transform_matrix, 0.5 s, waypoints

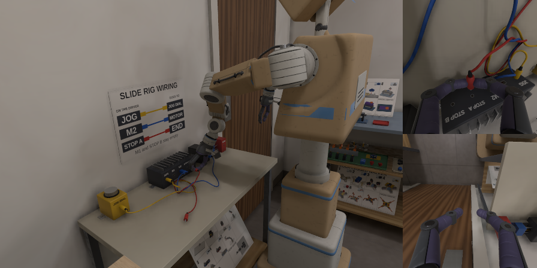R 360 -311 162, 20 0 -98, 0 100 0, 26, tips 0 -21 146, 0 21 146. L 462 184 33, 32 36 -88, -1 93 37, 7, tips 0 13 130, 0 -10 130. Base. Camera -212 934 550, 60 -73 -32, -78 -62 -6
right matrix: -0.980 0.000 0.200 0.360 0.001 1.000 0.001 -0.311 -0.200 0.001 -0.980 0.162; gripper: 0.026; thumb: 0.000 -0.021 0.146; index: 0.000 0.021 0.146
left matrix: -0.948 -0.010 0.319 0.462 0.111 0.927 0.358 0.184 -0.299 0.375 -0.878 0.033; gripper: 0.007; thumb: 0.000 0.013 0.130; index: 0.000 -0.010 0.130
base: 0.000 0.000 0.000

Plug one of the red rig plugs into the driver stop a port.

right matrix: -0.979 -0.003 0.203 0.360 -0.003 1.000 -0.001 -0.311 -0.203 -0.001 -0.979 0.162; gripper: 0.027
left matrix: -0.946 -0.010 0.325 0.469 0.123 0.915 0.385 0.184 -0.301 0.404 -0.864 0.029; gripper: 0.000; thumb: 0.000 0.007 0.126; index: 0.000 0.002 0.122
